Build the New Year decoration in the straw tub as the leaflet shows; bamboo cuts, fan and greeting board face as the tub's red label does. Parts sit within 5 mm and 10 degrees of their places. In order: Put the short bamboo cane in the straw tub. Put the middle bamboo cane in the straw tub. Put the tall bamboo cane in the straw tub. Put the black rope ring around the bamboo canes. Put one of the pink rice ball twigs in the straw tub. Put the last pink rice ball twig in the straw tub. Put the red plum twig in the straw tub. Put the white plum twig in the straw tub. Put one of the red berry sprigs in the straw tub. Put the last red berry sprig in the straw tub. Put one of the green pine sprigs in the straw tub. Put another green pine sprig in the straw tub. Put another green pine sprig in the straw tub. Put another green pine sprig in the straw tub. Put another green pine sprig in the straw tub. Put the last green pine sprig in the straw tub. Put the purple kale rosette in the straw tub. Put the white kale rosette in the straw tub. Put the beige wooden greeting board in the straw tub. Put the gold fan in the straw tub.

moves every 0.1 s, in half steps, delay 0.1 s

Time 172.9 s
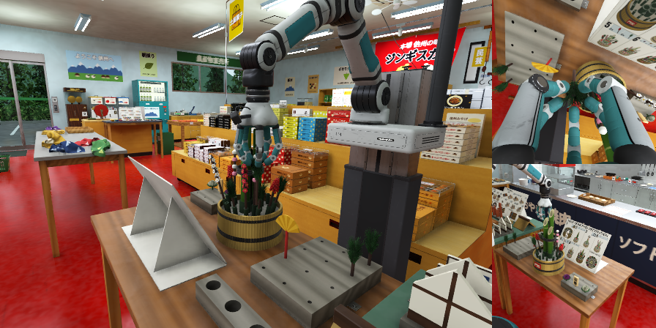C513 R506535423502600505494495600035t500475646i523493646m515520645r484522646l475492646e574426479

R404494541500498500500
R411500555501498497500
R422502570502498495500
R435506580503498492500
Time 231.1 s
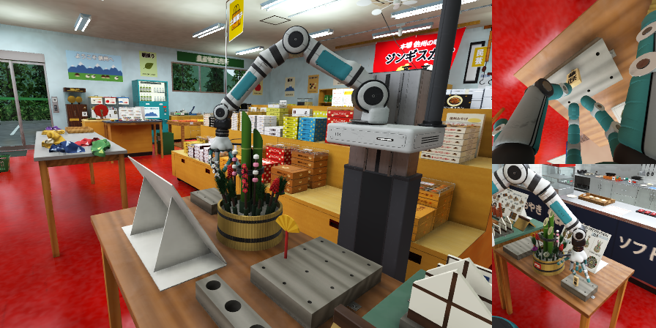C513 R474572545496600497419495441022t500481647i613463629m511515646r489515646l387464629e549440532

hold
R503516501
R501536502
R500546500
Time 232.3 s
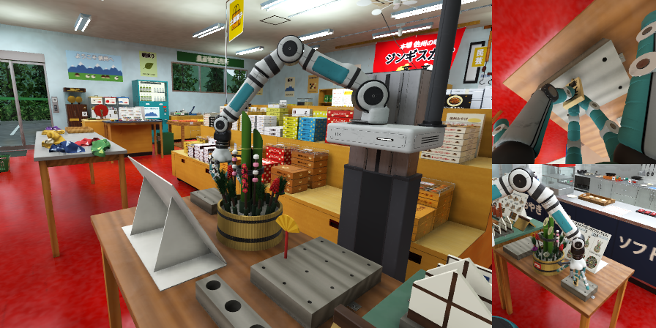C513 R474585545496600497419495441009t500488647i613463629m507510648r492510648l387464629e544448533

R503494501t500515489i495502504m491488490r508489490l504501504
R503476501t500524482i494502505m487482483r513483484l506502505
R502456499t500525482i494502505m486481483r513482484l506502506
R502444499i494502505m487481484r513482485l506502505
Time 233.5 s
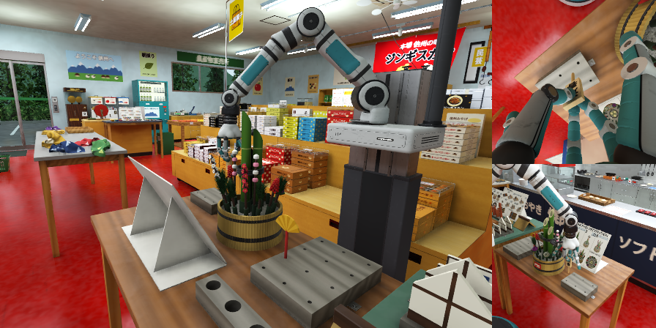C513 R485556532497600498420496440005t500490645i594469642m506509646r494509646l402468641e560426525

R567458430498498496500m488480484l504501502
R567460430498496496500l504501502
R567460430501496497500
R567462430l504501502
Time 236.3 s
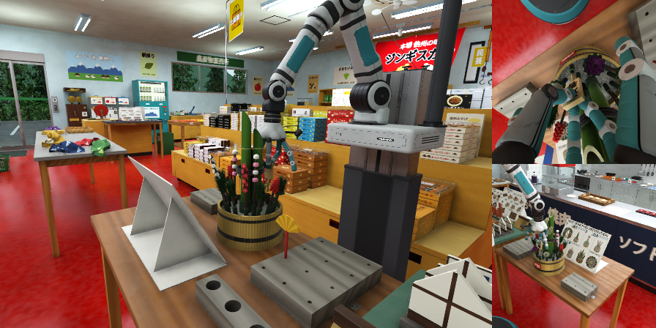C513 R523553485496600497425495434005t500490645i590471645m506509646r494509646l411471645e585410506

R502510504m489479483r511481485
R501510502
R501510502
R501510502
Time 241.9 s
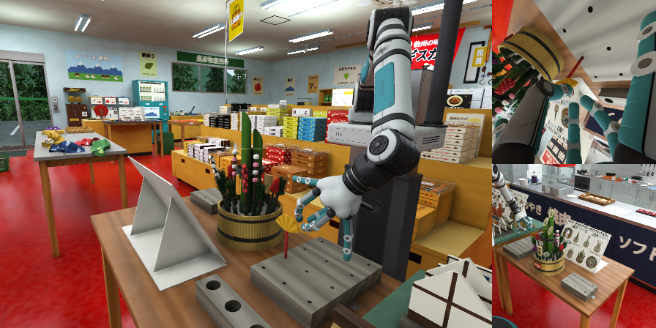C513 R539569402451575545425490434020t500482647i612463629m511515647r489515646l387464629e594450443

R479532527t500505500m497496500r503496500
R483524521m496495500
R491512513t500505500m496495499r503496500
R498502505t500505500m496495499r503496500
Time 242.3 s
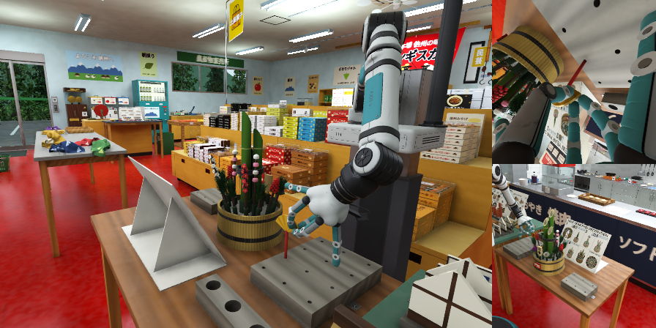C513 R535576406451575545425491434012t500487647i612463629m508511647r491512647l387464629e591453443

R501498502t500505500m496495500r503496500
Rt500505500m497496500r503496500
Rt500502500m495494502r504495500
Rt500505497m496495496r504496497
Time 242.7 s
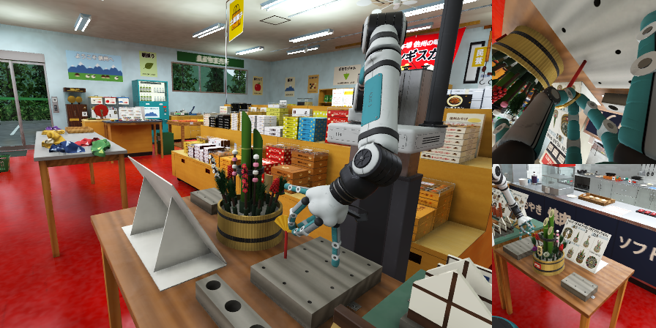C513 R535576406451575545425491434004t500491648i612463629m506508648r492509648l387464629e591453443

Rt500515490i496501504m490487489r510488490l503501502
R499496503t500524482i494502505m485481480r514482483l506502505
R499476503t500525480i494502505m484480480r515481482l506502505
R501454502t500525481i494502505l506502505
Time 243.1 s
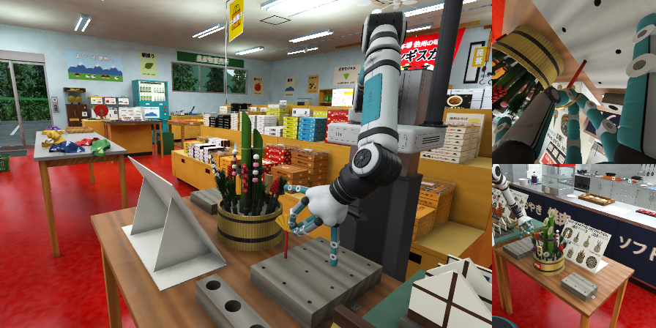C513 R534575406451575545425491434001t500493646i608465633m505506648r494507647l391465633e591453443

R502440504t500524482i494502505l506502505
R502436505t500523483i494502505l506502505
R504434514i494502504l506502504
R510432528502500499500i494502504m485480482r514480483l506502504
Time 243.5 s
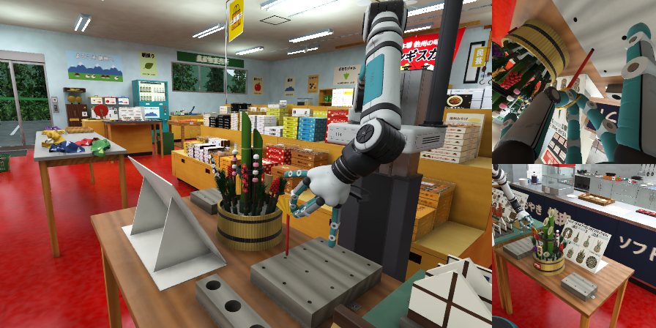C513 R535563407451575544425490434000t500493645i602467638m505507648r494507646l398467638e592445447

R520434555503498497500
R527438575504498494500i495502503l506502503
R530442587504498494500
R532448591504498494500
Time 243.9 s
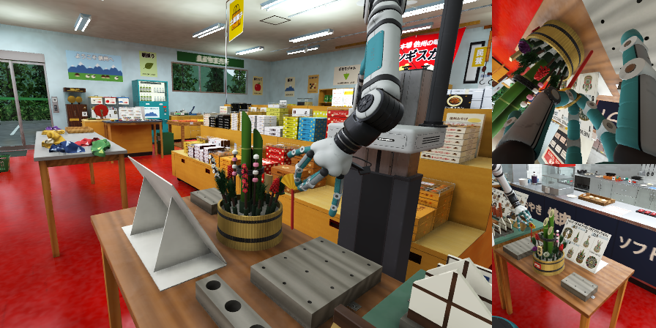C513 R539549419453576545426494433000t500493645i596469642m505507648r494507646l404469642e596431457

R533452593504498494500i497501502l505501502
R531452593505496496500
R526454596505496496500
R519454597503496497500
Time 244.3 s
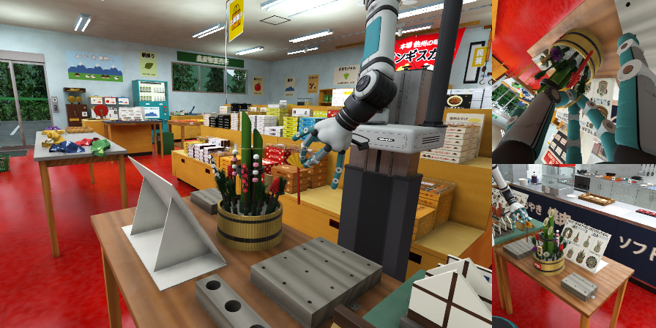C513 R546538439454576545429498430000t500493645i593470644m505507648r494507646l410470644e602417473

R504456597502496499500i500500499m485481483r515480483
R484460595501494502500
R456470583497492508500
R433482572494490511500t500524482i497501501r515480482
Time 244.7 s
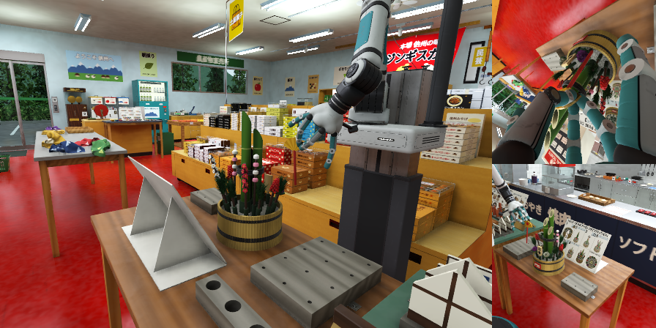C513 R545529460451576543432498427000t500493645i592470644m505507648r494507646l410470644e607407491

R421506559493488510500
R419530549493490510500
R434548538496492506500
R453556528
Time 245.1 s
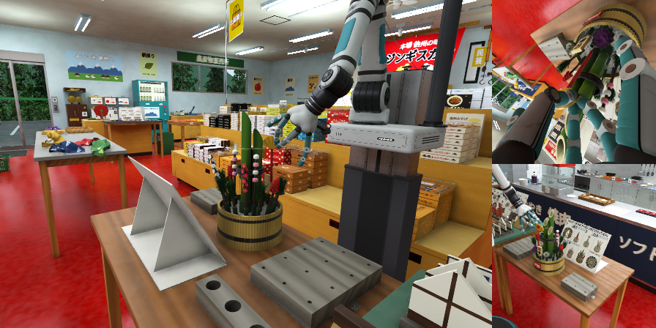C513 R528533472443575535438489422000t500493645i589471645m505507648r494507646l410470644e605406498

R476550515
R492540506
R499522503
Rm486481484r515479482
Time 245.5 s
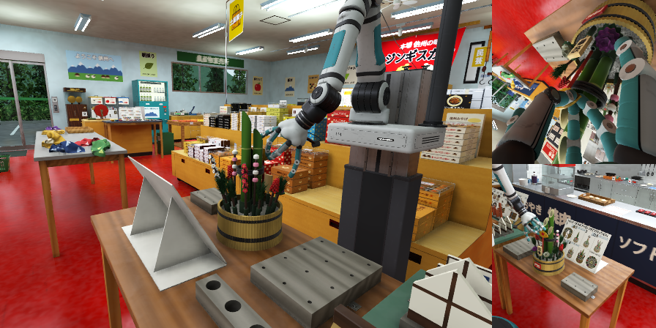C513 R523543474443574534439489421000t500493645i589471645m505507648r494507646l410470644e597409492

hold
hold
hold
R500500504
R498500505
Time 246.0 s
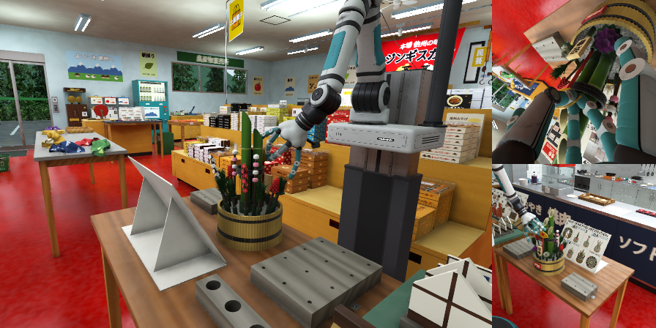C513 R523543474443574534439489421000t500493645i589471645m505507648r494507646l410470644e596410492

R498502505
R500504504
R499506503t501524482m486482485r516479481
R499508503
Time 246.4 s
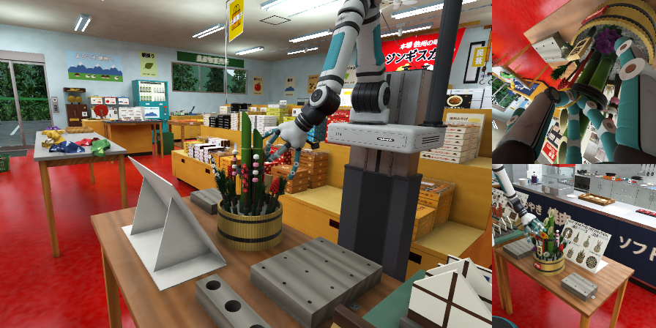C513 R523544475443574534439489421000t500493645i589471645m505507648r494507646l410470644e595410491

R501510502
R501510502
R501510502
R502510504
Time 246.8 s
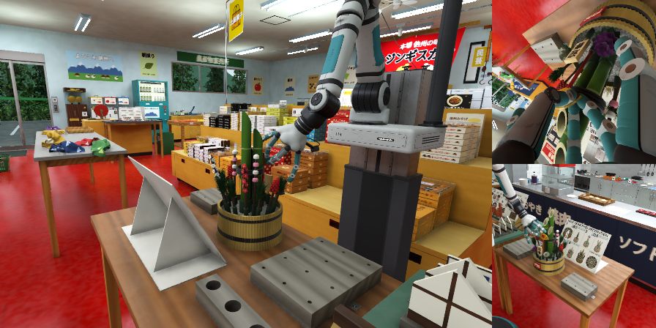C513 R523547475443574534439489421000t500494645i589471645m505507648r494507646l410470644e594411489

R502508504
R502508504
R501510502
R501510502
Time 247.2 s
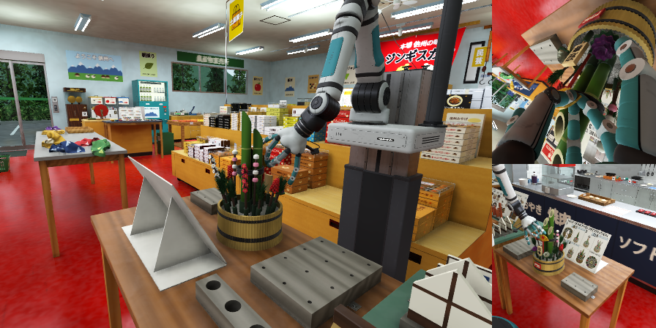C513 R523549475443574534439489421000t500494645i589471645m505507648r494507646l410470644e592412488

R501508502
R503508503
R503510503
R502510504t501524482m486483486r516478480
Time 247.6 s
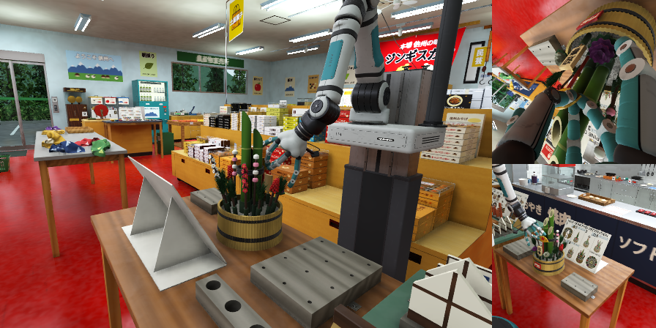C513 R523551475443574534439489421000t500494645i589471645m505507648r494507646l410470644e591413486

R499508503
R499508503
R502508504
R502508504
